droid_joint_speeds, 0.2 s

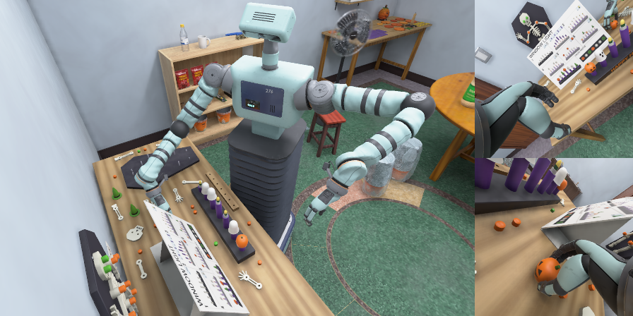R joints 32 29 -19 62 90 -77 -42, 518 -232 27, 0 -1 -100, 43 91 -1, 40, tips 12 13 105, 20 65 105, 5 65 105. L joints 59 101 -74 122 89 -36 27, 416 347 252, 0 0 -100, -91 42 0, 45, tips 13 -10 104, 20 -68 106, 5 -68 105. Torso joints 332. Base. Camera 994 382 957, -67 -37 -65, -47 88 -2

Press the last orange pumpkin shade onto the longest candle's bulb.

[0.00, 0.00, 0.00, 0.00, 0.00, 0.00, 0.00, 0.70, 0.000, 0.025, -0.005, 0.000, -0.010, -0.005, 0.000, -0.011, -0.005, 0.00, 0.00, 0.00, 0.00, 0.00, 0.00, 0.00, 0.44, 0.000, 0.000, 0.000, 0.000, 0.000, 0.000, 0.000, 0.000, 0.000, 0.000, 0.000, 0.000, 0.00]
